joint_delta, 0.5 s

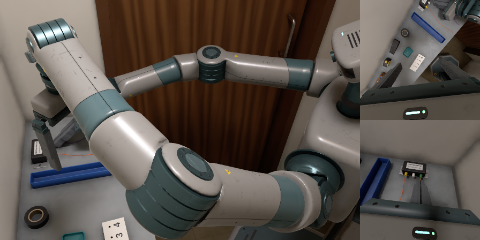R joints 89 -13 -97 44 -99 40 18, 828 283 19, 51 51 -70, 71 -71 0, 2. L joints -25 134 39 87 129 -96 24, 545 424 315, 0 0 -100, 0 -100 0, 128. Torso joints 551. Camera 89 777 923, 35 -62 -70, -85 -52 3

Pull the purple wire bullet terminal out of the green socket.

R505506493515499505514498 L502499500501500500501500
